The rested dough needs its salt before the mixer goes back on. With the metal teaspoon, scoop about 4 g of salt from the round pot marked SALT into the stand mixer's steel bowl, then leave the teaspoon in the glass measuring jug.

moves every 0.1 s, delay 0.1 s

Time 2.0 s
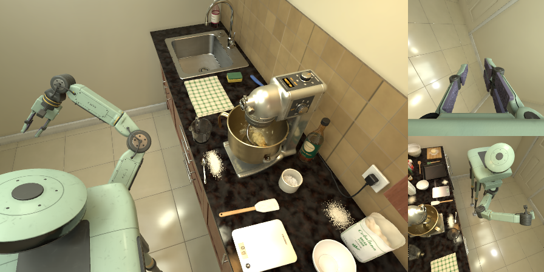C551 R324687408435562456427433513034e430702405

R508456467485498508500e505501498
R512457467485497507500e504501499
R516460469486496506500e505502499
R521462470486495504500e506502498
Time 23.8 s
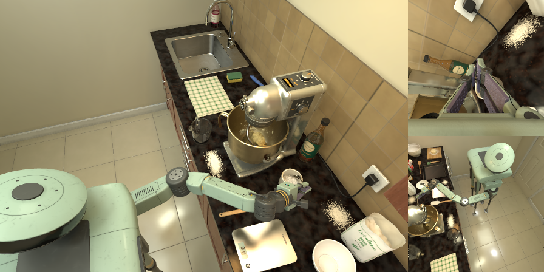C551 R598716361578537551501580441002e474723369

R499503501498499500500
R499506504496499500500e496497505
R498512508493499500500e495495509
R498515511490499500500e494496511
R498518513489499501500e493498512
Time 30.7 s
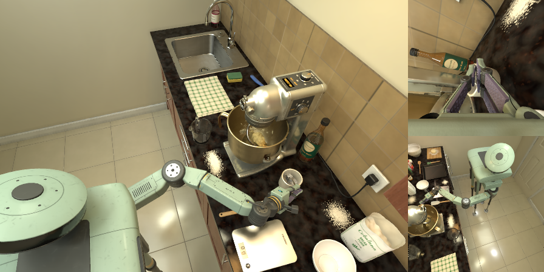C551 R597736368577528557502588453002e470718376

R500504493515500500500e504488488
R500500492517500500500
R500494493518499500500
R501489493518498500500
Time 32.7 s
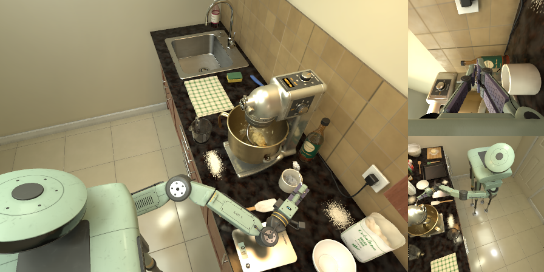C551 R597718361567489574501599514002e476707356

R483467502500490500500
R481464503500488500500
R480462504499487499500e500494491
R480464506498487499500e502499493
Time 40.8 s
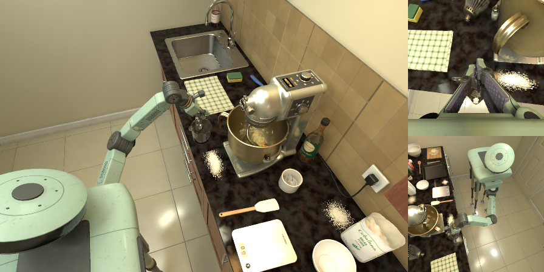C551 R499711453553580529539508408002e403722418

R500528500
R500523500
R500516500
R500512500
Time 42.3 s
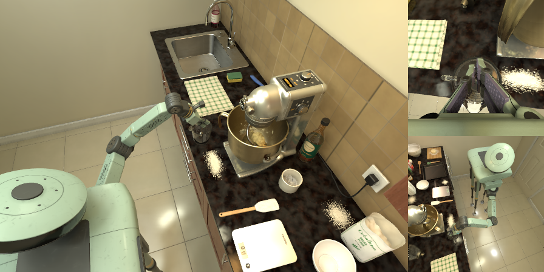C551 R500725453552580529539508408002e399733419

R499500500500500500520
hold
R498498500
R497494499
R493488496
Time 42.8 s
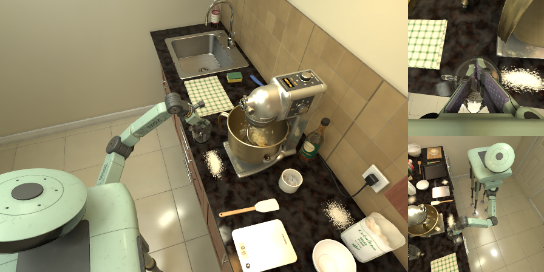C551 R499725453552580529539508408002e399732419

R490483494e499492500
R487479493e498490500
R485476492e493486499
R481473491e483477498
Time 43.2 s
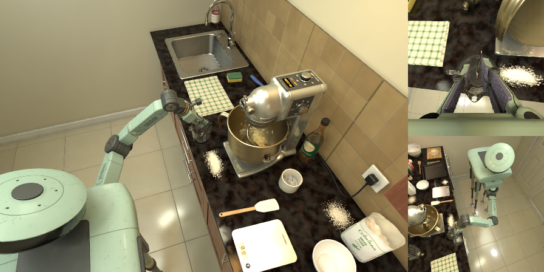C551 R495718451552580529539508408026e398730419

R477471490e480474497
R476470489e476470495
R477473490e477473494
R483480493e485481495
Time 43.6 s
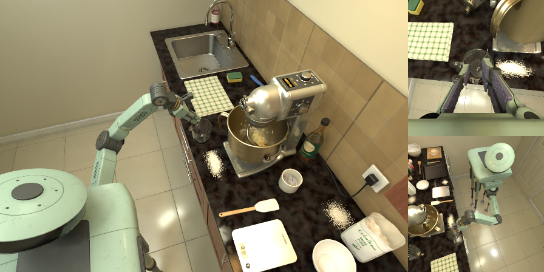C551 R485705446552580529539508408026e387716417

R489487496e490487496
R495494498e493492497
Re498497499
R500500500
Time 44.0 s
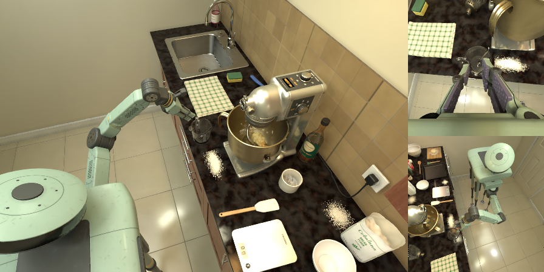C551 R481700444552580529539508408026e384713416

hold
hold
hold
hold
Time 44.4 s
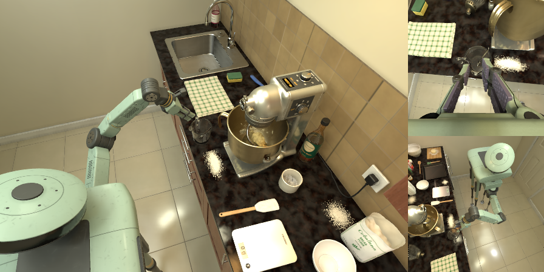C551 R481700444552580529539508408026e384713416

hold
hold
hold
hold
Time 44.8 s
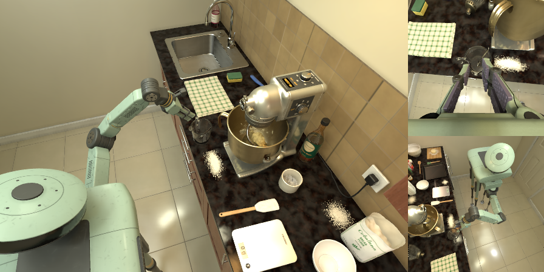C551 R481700444552580529539508408026e384713416

hold
hold
hold
hold
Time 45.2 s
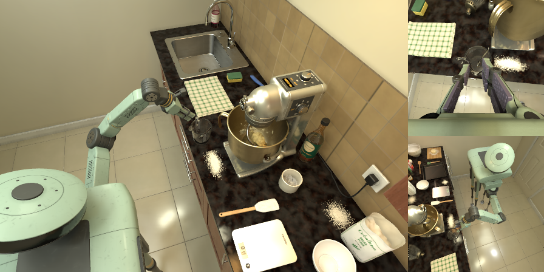C551 R481700444552580529539508408026e384713416

done
